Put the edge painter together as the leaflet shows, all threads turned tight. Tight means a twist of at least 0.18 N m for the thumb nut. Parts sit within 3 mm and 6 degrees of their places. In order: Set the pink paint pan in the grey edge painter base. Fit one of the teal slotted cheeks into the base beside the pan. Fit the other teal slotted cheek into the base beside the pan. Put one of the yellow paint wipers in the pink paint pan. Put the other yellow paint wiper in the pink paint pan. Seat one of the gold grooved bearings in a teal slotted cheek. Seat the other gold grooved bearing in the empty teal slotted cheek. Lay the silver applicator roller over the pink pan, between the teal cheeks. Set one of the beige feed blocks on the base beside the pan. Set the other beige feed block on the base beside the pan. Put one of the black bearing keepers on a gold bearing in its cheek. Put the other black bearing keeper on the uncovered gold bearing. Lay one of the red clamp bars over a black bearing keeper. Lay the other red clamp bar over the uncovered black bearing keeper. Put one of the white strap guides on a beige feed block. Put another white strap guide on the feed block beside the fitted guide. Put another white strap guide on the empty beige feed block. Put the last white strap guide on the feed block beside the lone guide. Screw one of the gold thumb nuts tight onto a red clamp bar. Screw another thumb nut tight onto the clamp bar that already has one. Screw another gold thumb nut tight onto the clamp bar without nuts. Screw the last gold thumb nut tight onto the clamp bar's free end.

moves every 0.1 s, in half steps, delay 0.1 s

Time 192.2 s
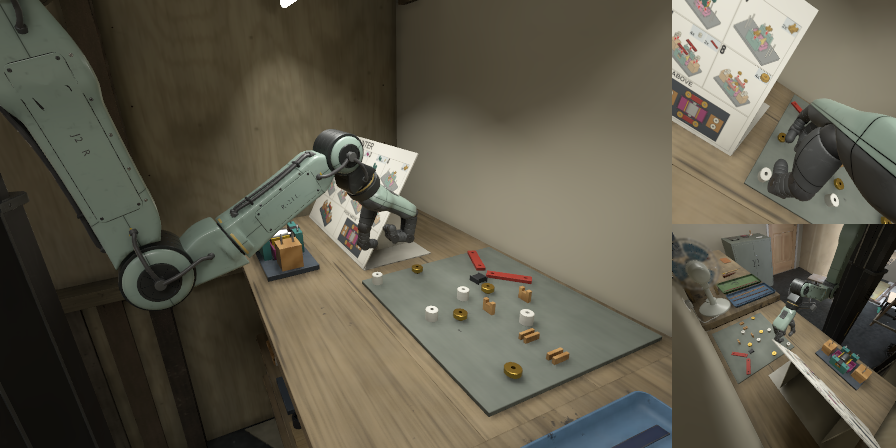C522 R525591433492599512591502542019t523529628i523583630m508552590r487549579e432564374

R611510481504498499500
R611510488504498499500
R611514494507498498500
R608518497
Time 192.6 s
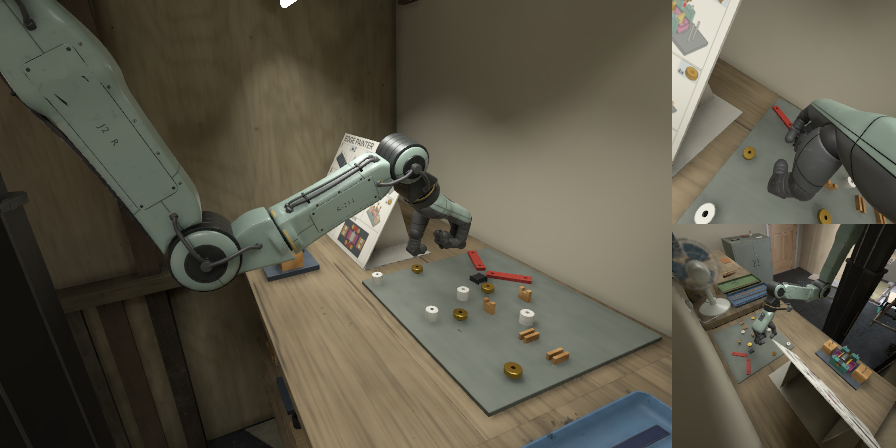C522 R550593429491598516590501544019t523529628i523583630m508552590r487549579e451558377

R601524499504500499500
R579530502504500499500
R553536505
R524532504501500496500
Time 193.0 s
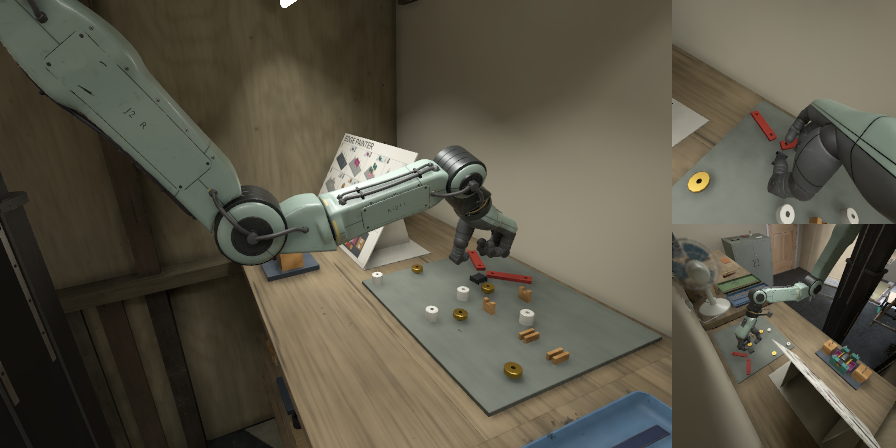C522 R568600429490598518590501544019t523529628i523583630m508552590r487549579e466550379

R505522504
R499512504
hold
R499502502500500500500
